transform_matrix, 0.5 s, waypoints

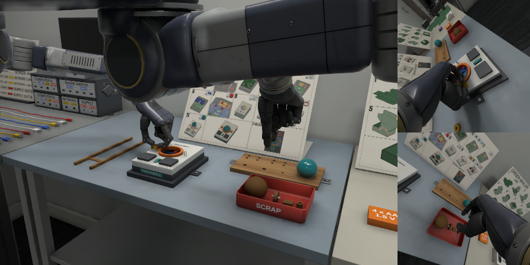R 370 -294 154, 0 0 -100, 100 0 0, 12, tips 15 28 124, 15 66 126, 6 44 74, -10 40 66, -21 39 59. L 427 42 50, 1 0 -100, 0 100 0, 5, tips 18 -32 106, 18 -61 108, 7 -44 63, -10 -42 56, -22 -42 51. Base. Camera -270 -466 382, 83 45 -32, 48 -88 0
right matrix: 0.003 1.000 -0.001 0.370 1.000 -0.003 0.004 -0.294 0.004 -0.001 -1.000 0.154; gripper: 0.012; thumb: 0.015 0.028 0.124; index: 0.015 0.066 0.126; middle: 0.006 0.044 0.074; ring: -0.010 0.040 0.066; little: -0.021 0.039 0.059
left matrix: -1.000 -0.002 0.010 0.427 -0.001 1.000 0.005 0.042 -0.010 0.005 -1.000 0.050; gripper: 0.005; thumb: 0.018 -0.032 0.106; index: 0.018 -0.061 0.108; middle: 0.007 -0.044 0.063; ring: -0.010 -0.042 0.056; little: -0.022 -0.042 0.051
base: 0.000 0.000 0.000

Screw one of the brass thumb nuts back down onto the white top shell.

right matrix: 0.003 1.000 -0.002 0.370 1.000 -0.003 0.005 -0.294 0.005 -0.002 -1.000 0.153; thumb: 0.015 0.027 0.124; middle: 0.006 0.043 0.074
left matrix: -0.495 0.869 0.004 0.426 0.869 0.495 -0.001 0.039 -0.003 0.003 -1.000 0.048; gripper: 0.000; thumb: 0.017 -0.037 0.104; index: 0.019 -0.053 0.104; middle: 0.007 -0.045 0.063; ring: -0.010 -0.044 0.055; little: -0.021 -0.042 0.051
